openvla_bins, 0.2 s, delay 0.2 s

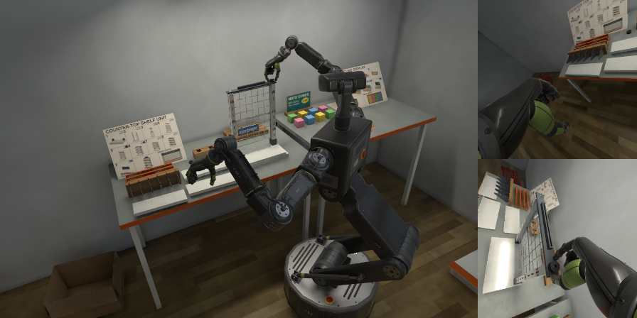R 190 -455 1829, 7 84 54, -98 -4 20, 14, tips 9 28 125, 21 70 125, 7 44 70, -10 41 63, -21 41 56. L -141 85 1287, -1 82 57, 93 22 -29, 56, tips 15 -11 124, 21 -82 125, 4 -83 125, -13 -82 122, -27 -85 109. Base. Camera 1798, -7 -84 -53

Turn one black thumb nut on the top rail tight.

128 128 128 128 128 128 0 135 135 127 124 121 126 128 128 128 128 128 128 128 128 128 128 128 128 128 128 128 151 128 128 128 128 128 128 128 128 128 128 128 128 128 128 128 128 128 128
